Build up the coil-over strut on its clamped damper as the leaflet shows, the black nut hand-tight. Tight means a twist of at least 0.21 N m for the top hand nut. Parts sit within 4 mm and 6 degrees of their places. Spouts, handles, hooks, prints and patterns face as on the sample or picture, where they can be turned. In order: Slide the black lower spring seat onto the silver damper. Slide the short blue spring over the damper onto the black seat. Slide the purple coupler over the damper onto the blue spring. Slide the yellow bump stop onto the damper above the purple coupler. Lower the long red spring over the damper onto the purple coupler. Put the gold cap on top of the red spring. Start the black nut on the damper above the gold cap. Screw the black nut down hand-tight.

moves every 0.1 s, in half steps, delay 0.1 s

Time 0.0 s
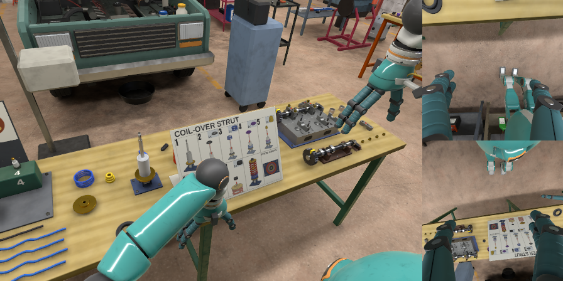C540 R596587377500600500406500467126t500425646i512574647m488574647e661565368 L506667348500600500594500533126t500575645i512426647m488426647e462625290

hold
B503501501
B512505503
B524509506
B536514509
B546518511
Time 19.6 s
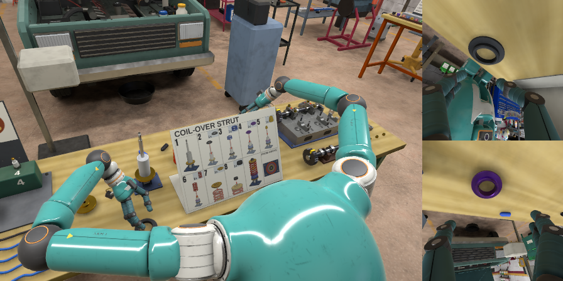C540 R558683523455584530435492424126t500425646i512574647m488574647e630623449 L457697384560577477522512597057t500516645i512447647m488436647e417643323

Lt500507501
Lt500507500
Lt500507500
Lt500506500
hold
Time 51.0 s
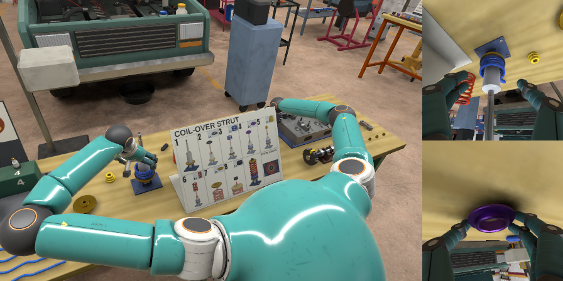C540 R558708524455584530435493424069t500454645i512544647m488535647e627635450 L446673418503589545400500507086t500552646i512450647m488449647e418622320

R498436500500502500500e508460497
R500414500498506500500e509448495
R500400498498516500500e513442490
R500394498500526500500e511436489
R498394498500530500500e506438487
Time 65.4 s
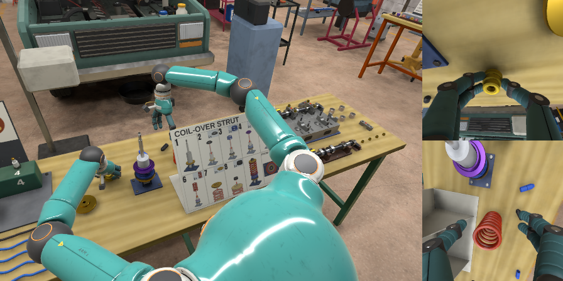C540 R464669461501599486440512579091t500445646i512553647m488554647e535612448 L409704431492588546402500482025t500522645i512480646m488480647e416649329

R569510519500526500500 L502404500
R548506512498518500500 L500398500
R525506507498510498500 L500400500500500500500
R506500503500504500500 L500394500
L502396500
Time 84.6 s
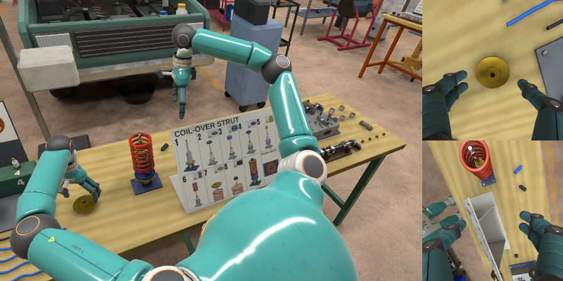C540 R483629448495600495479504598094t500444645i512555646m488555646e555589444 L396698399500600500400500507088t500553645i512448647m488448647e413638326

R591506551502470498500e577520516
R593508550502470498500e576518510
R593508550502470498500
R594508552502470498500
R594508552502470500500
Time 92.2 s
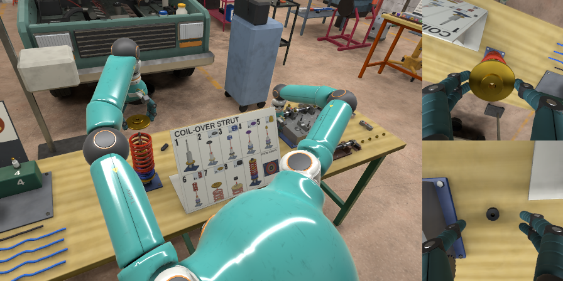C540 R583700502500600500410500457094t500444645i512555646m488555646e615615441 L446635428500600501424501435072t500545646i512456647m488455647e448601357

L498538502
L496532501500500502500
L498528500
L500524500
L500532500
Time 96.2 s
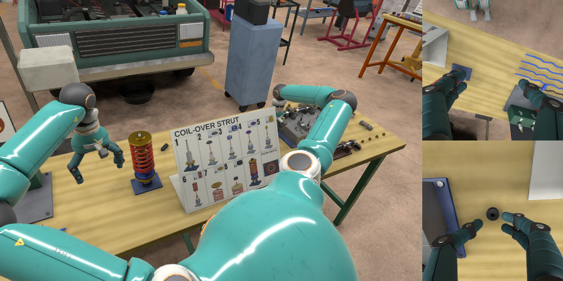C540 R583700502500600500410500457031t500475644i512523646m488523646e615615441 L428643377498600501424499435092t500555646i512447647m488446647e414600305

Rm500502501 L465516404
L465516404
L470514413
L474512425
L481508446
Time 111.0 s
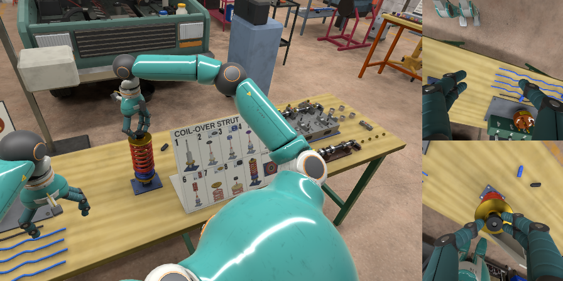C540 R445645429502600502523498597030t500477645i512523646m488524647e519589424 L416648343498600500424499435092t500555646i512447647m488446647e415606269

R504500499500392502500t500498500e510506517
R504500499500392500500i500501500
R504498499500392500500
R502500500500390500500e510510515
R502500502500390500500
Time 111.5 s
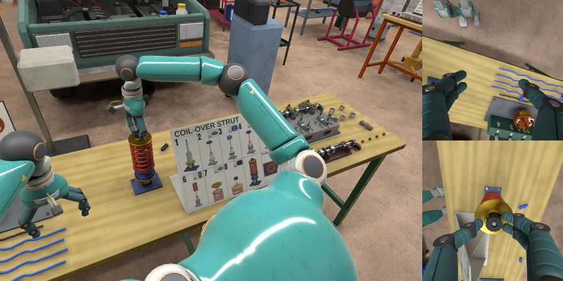C540 R446645429499600503429498571032t500475645i512524647m488524647e521592428 L416648343498600500424499435092t500555646i512447647m488446647e415606269

R502500502500392500500
R503502504500392500500e506516515
R502500502500390502500
R500500502500390500500e505512509
R501500504500392500500
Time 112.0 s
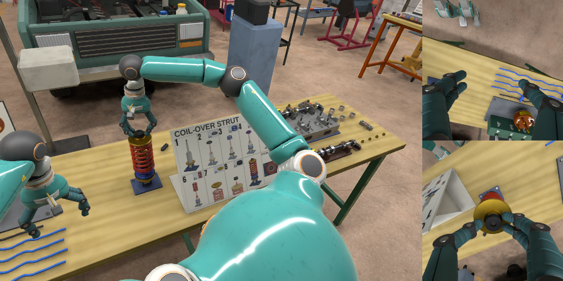C540 R447645429497600502401497486032t500475645i512524647m488524647e522595432 L416648343498600500424499435092t500555646i512447647m488446647e415606269

R500500502500392500500
R501502504500390500500e499514506
R499500504500390500500
R498498502500392500500
R496500501500392500500e490512497
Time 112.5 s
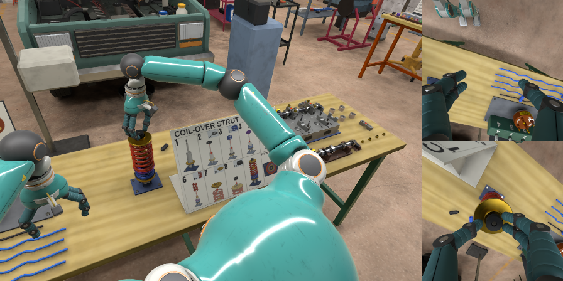C540 R447645430498600499460498408032t500475645i512524647m488524647e522599434 L416648343498600500424499435092t500555646i512447647m488446647e415606269

R496502501500390500500
R498500500500390502500
R498502502500390502500e490512499
R498500500500392500500
R498500498500394500500e489506493
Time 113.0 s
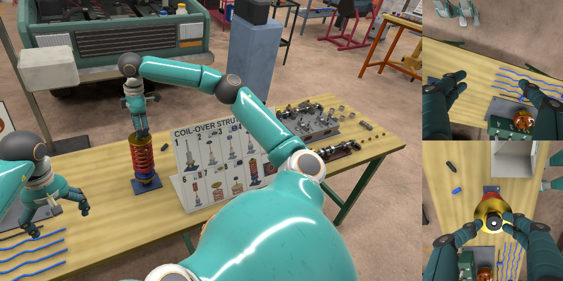C540 R446645430500600497557498418032t500475645i512524647m488524647e519603433 L416648343498600500424499435092t500555646i512447647m488446647e415606269

R498500498500410502500
R498500498500434502500
R500502500500464500500
R500500500
hold
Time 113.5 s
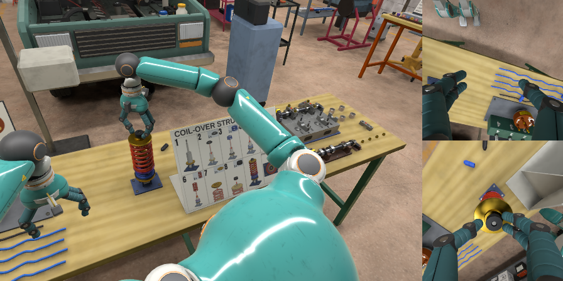C540 R446645430502600498597498474032t500475645i512524647m488524647e517605432 L416648343498600500424499435092t500555646i512447647m488446647e415606269

hold
hold
R500498500502502502500t500504500i500496500m500495500
R502496500504506503500t500509500i500495500
R502496500504518503500t500504500i500495500m500495500
R500498500502536502500t500504500i500495500m500494500
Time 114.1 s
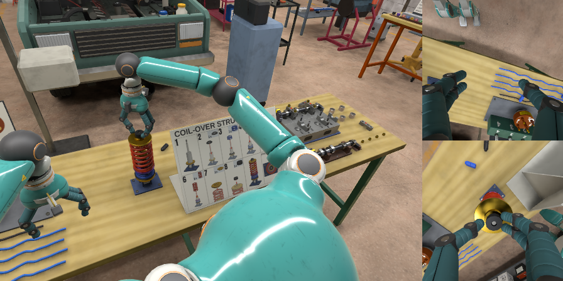C540 R446645430501600499596499473026t500478645i512521647m488522647e518604433 L416648343498600500424499435092t500555646i512447647m488446647e415606269

R502500500500566500500t500501500i500499500m500499500e504490497 Le500500500
R502500500500594498500t500507498i500496499m500494498
R502500500500606498500t500513495i500492497m500490496
R502500500500608500500t500518493i500488496m500487495e504486497
R502500500500610500500i500489496
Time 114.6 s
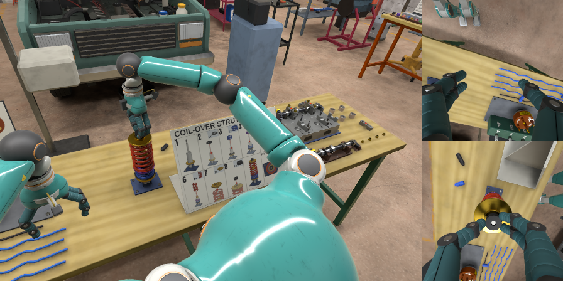C540 R446645430500600500550500414021t500481645i512518646m488519647e519601433 L416648343498600500424499435092t500555646i512447647m488446647e415606269

R502500500500610500500i500488496m500487496
R502500498500610500500i500489496e502490498
R502498498500610500500
R502500498500610498500e503486494
R502500498498610498500
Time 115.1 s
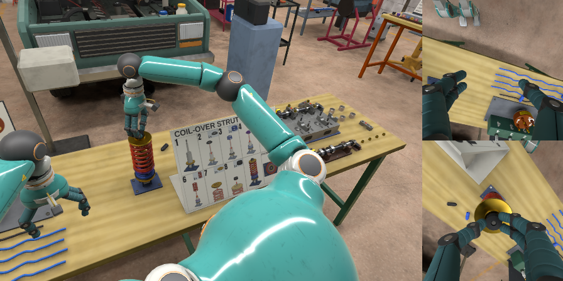C540 R447645430500600501461500408020t500481645i512518646m488519647e520599432 L416648343498600500424499435092t500555646i512447647m488446647e415606269

R499500496500610500500
R499500496500610500500e503482492
R499500496500610500500
R497498496500608500500
R497498496500608498500
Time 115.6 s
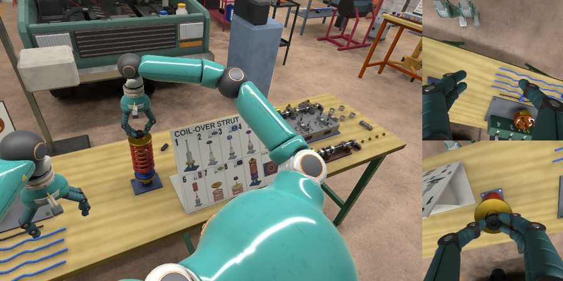C540 R447645429500600500401500486020t500481645i512518646m488519647e521595431 L416648343498600500424499435092t500555646i512447647m488446647e415606269

R497500496500610498500e500486488
R498500498500610500500
R496500499500610500500
R496500499500610500500e498486488
R496500499500610500500
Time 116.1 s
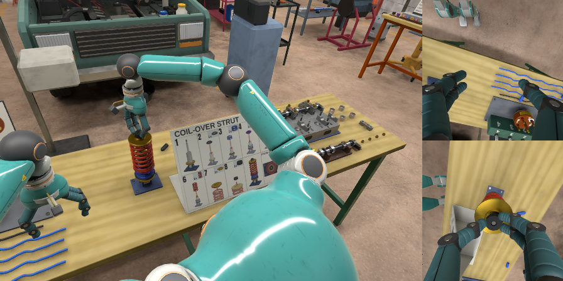C540 R446645429500600500436500577020t500481645i512518646m488519647e521593428 L416648343498600500424499435092t500555646i512447647m488446647e415606269

R496500499500610500500e498484486
R496500501500610500500
R498500500500608500500e496486486
R498500500500608500500
R498500500500610500500e496486484
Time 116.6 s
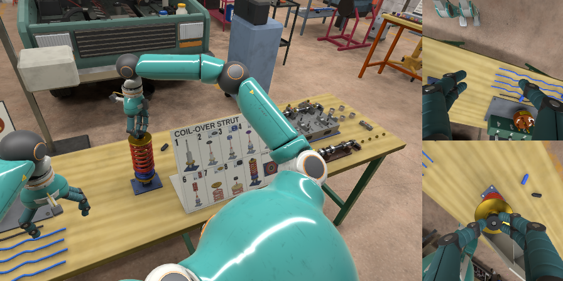C540 R446645429500600500542500591020t500481645i512518646m488519647e520588424 L416648343498600500424499435092t500555646i512447647m488446647e415606269

R498500502498608500500
R498500502500590500500
R498500500500566500500e496490488 L500500500
R498500500500536500500
hold
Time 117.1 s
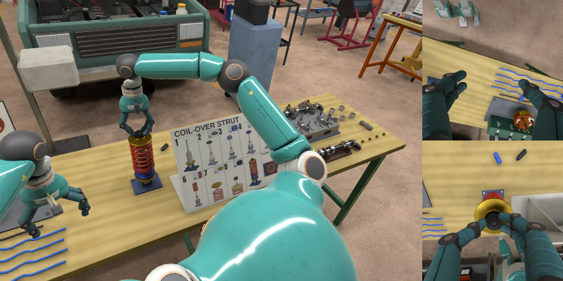C540 R446645430500600500594500533020t500482645i512518646m488520647e520585421 L416648343498600500424499435092t500555646i512447647m488446647e415606269

R500500500500502500500
hold
hold
R500500500500498500500t500512495i500491497m500490496
R500500500500494500500t500504499i500497499m500496499
R498500500500480500500t500499500i500501500m500501500
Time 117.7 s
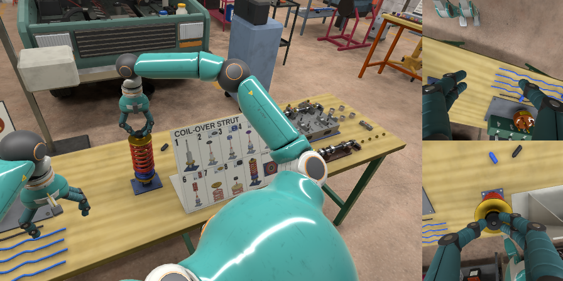C540 R446645430500600500595500531020t500481645i512518646m488519647e520585421 L416648343498600500424499435092t500555646i512447647m488446647e415606269

R498500498500464500500t500498500i500502500m500502500
R500500498500434500500t500497500i500503500m500503500
R500500498500406500500t500496500i500503500m500504500e505508509
R500500498500392500500i500503500
R502500498500390500500t500497500i500501500
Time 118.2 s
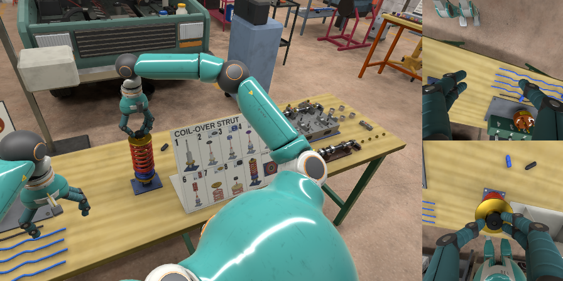C540 R446645429500600500569500572028t500478645i512522647m488524647e520587423 L416648343498600500424499435092t500555646i512447647m488446647e415606269

R502502500498392500500i500501500m500500499e504514514
R502500500498390502500
R502500500500390502500
R504500499500390500500e504512512
R502500500500390500500
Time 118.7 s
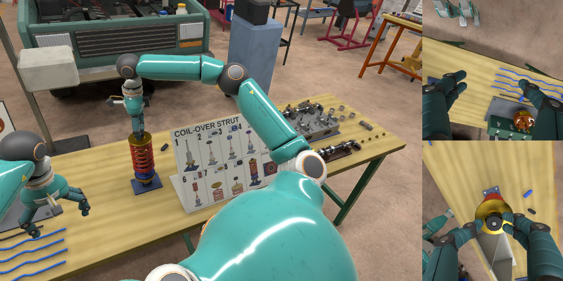C540 R446645429500600500474500597032t500475645i512524647m488525646e521591427 L416648343498600500424499435092t500555646i512447647m488446647e415606269

R502500500500390500500
R502502502500390500500e501514510
R502500502500390502500
R502498502500390502500e501508508
R502500502500390500500
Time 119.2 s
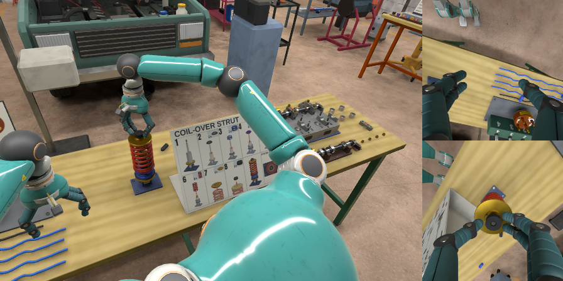C540 R447645429500600500402500517032t500475645i512524647m488525646e521595430 L416648343498600500424499435092t500555646i512447647m488446647e415605269

R500500502500390500500
R500502502500390500500e495512505
R498500502500390500500
R498498502500390502500
R500500502500390502500e499510506
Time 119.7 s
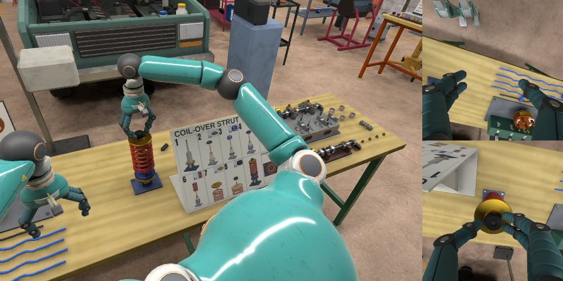C540 R447645430500600500427500432032t500475645i512524647m488525646e520598432 L416648343498600500424499435092t500555646i512447647m488446647e415606269

R500502502500392500500
R498500500500390500500
R498500500500390500500e496508501
R498500502500390502500
R498500500500390502500
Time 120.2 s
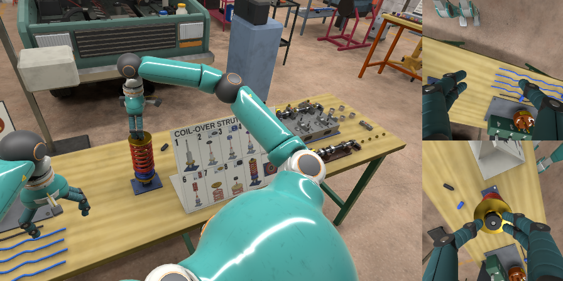C540 R446645430500600500520500402032t500475645i512524647m488525646e519601433 L416648343498600500424499435092t500555646i512447647m488446647e415606269

R498502500500390500500e496510501
R496500501500394500500
R498498498500410502500
R500502498500432500500
R500500500500464500500
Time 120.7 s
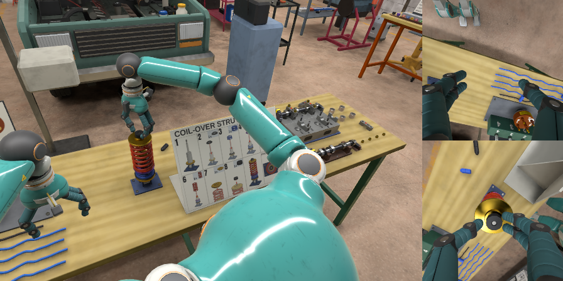C540 R446645430500600500592500461032t500475645i512524647m488525646e518604433 L416648343498600500424499435092t500555646i512447647m488446647e415605269

R500500500500488500500
R500500500
hold
Rt500504500i500496500m500497500
R500500500500502500500t500505500i500495500m500490500e502494500
R500500500500506500500t500505500i500495500e502494500
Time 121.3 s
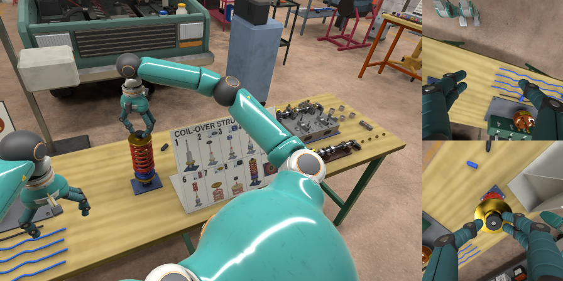C540 R446645430500600500597500477031t500476645i512523647m488524646e518605433 L416648343498600500424499435092t500555646i512447647m488446647e415605269

R500498500500518500500t500505500i500495500m500499500e502496500
R500500500500536500500t500501500i500495500m500501499
R500500500500566500500t500506498i500497499m500494498
R502502500500594500500t500510496i500493497m500488497e506490499 Le500502500
R502500500500606500500t500512496i500493497m500488497
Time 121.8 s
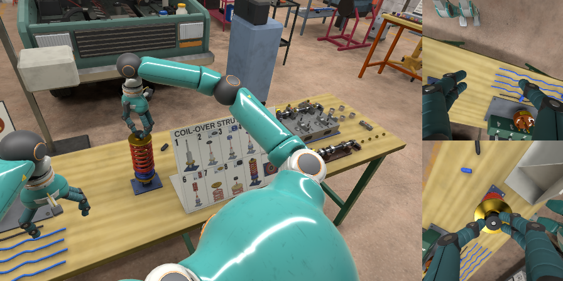C540 R446645430500600500586500450023t500480646i512518647m488521647e519604433 L416648343498600500424499435092t500555646i512447647m488446647e415605269

R502500498500610500500t500512495i500492497
R500500498500610498500t500513495i500492497m500488496e503486494
R502500498500610498500t500515494i500491497m500487496
R502500498500610500500t500516494i500490497
R500500498500608500500t500514494i500492497m500488496
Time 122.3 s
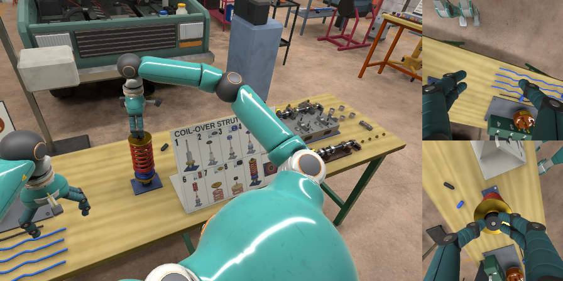C540 R447645430500600500503500400020t500481645i512517646m488519646e520600433 L416648343498600500424499435092t500555646i512447647m488446647e415605269

R500500498500608498500t500516494i500491497m500487496e501486492
R500500498500610498500
R500500498500610500500
R500500498500610500500e503488496
R500500498500610498500
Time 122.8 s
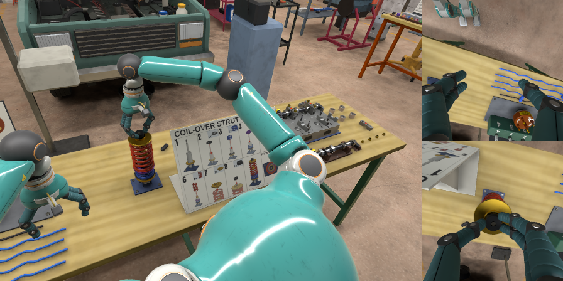C540 R447645429500600500416500445020t500481645i512517646m488519647e520598432 L416648343498600500424499435092t500555646i512447647m488446647e415605269

R500500498500610498500e501484490
R500500498500610500500
R498500498500610500500
R498500498500610498500e498488488
R498500498500610498500
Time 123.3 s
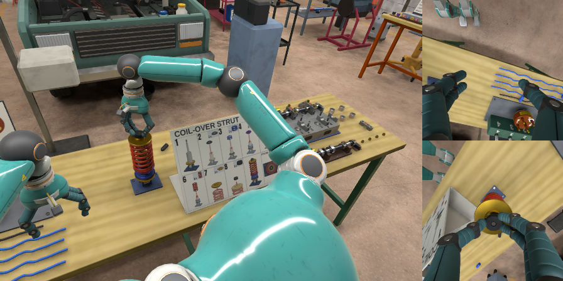C540 R446645429500600500410500543020t500481645i512517646m488519647e521594430 L416648343498600500424499435092t500555646i512447647m488446647e415605269

R498500498500608500500
R498500498500608500500t500513495i500492497m500487496e500484488
R498500498500610500500t500515494i500490496m500486495
R498500498500610500500
R498500500498610500500e498486488
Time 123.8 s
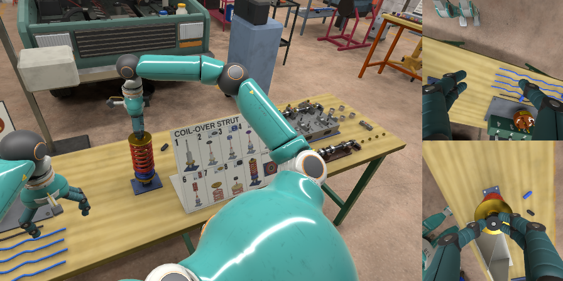C540 R446645429500600500490500599020t500481645i512517646m488519647e520590427 L416648343498600500424499435092t500555646i512447647m488446647e415605269

R498500500498610498500
R498500500500610498500
R500500500500606500500e498482484
R500500498500588500500
R500500498500566500500t500512495i500492497m500488496
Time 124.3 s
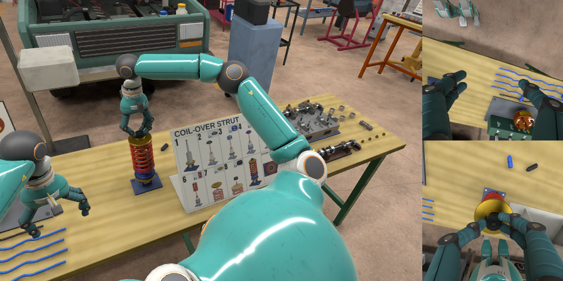C540 R446645430500600500579500561020t500481645i512517646m488519647e520587423 L416648343498600500424499435092t500555646i512447647m488446647e415605269

R500500498500536500500t500511496i500493498m500489497
R500500498500512500500t500512495i500492497m500488496
Rt500514494i500490497m500487496
Rt500515494
Rt500511496i500492498m500489497
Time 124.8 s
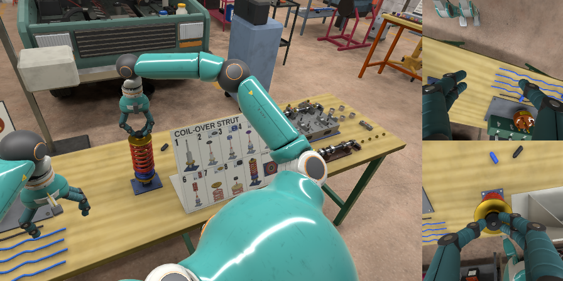C540 R446645430500600500594500533020t500481645i512518646m488519647e520586422 L416648343498600500424499435092t500555646i512447647m488446647e415605269

Rt500504499i500497499m500496499
R500500498500494500500t500499500i500501500m500501500
R499500496500480500500t500498500i500502500m500502500
R499500496500462500500t500497500i500503500m500503500
R500500498500434502500t500496500i500503500m500503500
R500500500500408502500m500503500e502508512
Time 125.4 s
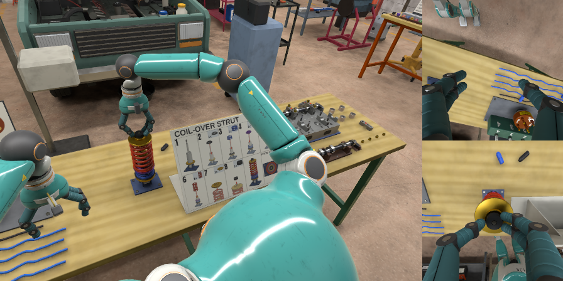C540 R446645429500600500586500552027t500478645i512522647m488523647e520586422 L416648343498600500424499435092t500555646i512447647m488446647e415605269

R500500500500396500500
R500500498500394500500
R502502500500392500500t500499500i500501500e502514514
R502500500500392500500
R502500500498394500500i500501500e501510508
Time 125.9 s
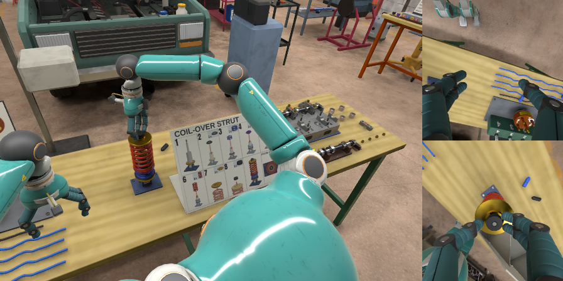C540 R446645429500600500505500600032t500475646i512523647m488525647e520590426 L416648343498600500424499435092t500555646i512447647m488446647e415605269

R502500500498394500500
R502500500500392502500
R502500502500392502500
R504500501500392500500e501510508
R502500502500392500500
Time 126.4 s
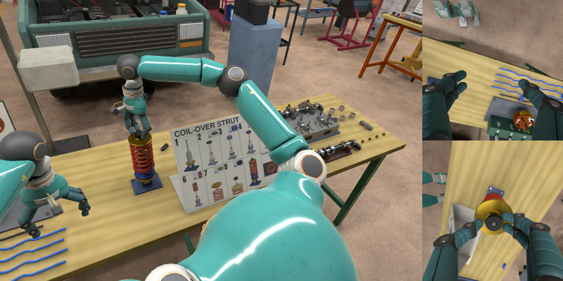C540 R447645429500600500413500549033t500475646i512524647m488525647e521594429 L416648343498600500424499435092t500555646i512447647m488446647e415605269

R502500500500392500500
R500500502500394502500e499512508
R500500502500394502500
R500500502500392500500
R500500502500392500500e497512504
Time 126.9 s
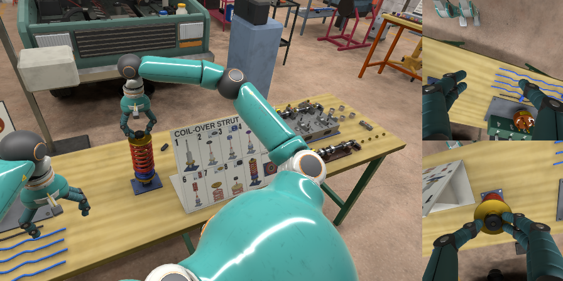C540 R447645429500600500407500463033t500475646i512524647m488525647e521597431 L416648343498600500424499435092t500555646i512447647m488446647e415605269

R498500502500392500500
R500500502500392500500e501510504
R500502502500392502500
R498500502500392502500e501508504
R498502502500396500500
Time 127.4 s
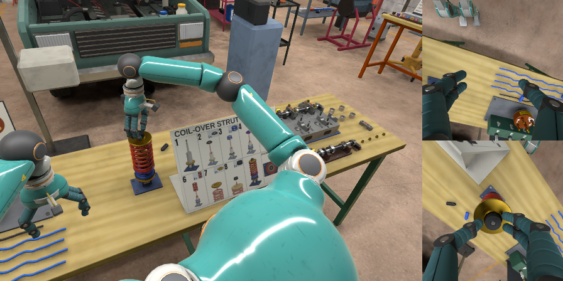C540 R447645430500600500482500402033t500475646i512524647m488525647e520600433 L416648343498600500424499435092t500555646i512447647m488446647e415605269

R498498498500412500500
R498500500500436500500
R500500500500464500500
R500500500
hold
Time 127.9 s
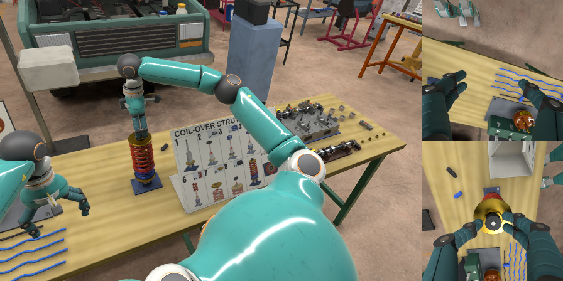C540 R446645430500600500541500409033t500475646i512524647m488525647e519603433 L416648343498600500424499435092t500555646i512447647m488446647e415605269

hold
R500500500500502500500t500504500i500496500m500495500
R500500500500506502500t500505500i500495500m500494500e504490499
R500500500500518500500t500505500i500495500m500494500
R502500500500534500500t500505500i500495500m500494499
R502500500500566500500t500501500i500498500m500498499
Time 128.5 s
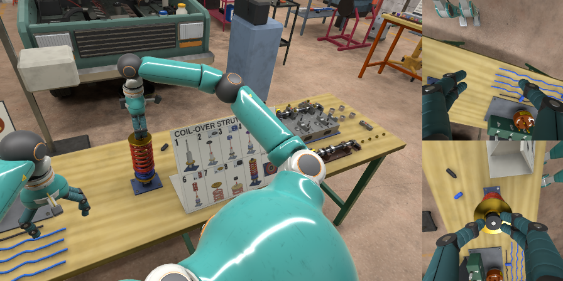C540 R446645430500600500535500407025t500479646i512520647m488521647e519601433 L416648343498600500424499435092t500555646i512447647m488446647e415605269

R502500500500592500500t500507498i500496499m500495498
R502500500500604498500t500513495i500492497m500490497e501486494
R502500498500608498500t500517493i500489495m500486495
R500500498500608500500
R500500498500608500500i500488496m500486495e503488496
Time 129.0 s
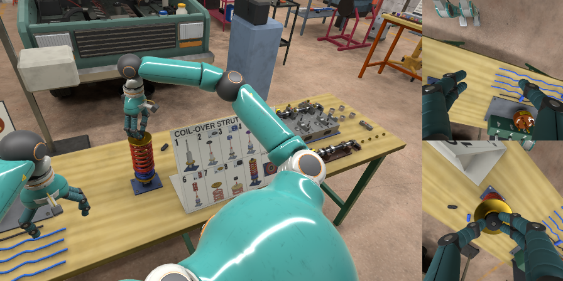C540 R447645430500600500447500415020t500481645i512517646m488519647e520599432 L416648343498600500424499435092t500555646i512447647m488446647e415605269

R500498498500608500500
R499498496500608498500
R499500496500608498500e501486490
R500500498500608500500
R498498498500606500500
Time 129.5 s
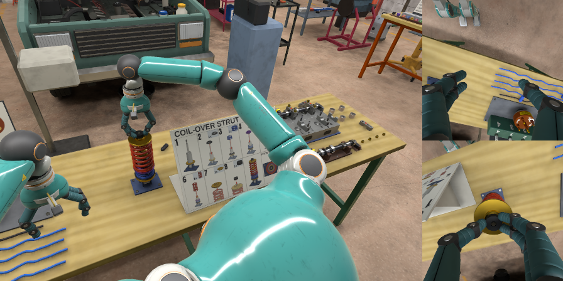C540 R447646429501600500401501489020t500481645i512517646m488519646e520596431 L416648343498600500424499435092t500555646i512447647m488446647e415605269

R498498498500606500500e499486490
R498500498500608498500
R498500498500608498500
R498498498500608500500e500482488
R498500498500608500500
